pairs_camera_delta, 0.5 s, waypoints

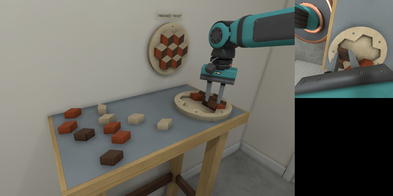R 244 3 639, -2 90 44, -88 -22 41, 29. Camera 342, 2 -90 -44

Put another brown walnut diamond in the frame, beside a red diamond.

position x=+2 y=+18 z=+10 rotation rx=+0.0 ry=-0.2 rz=-0.1 grip=-6
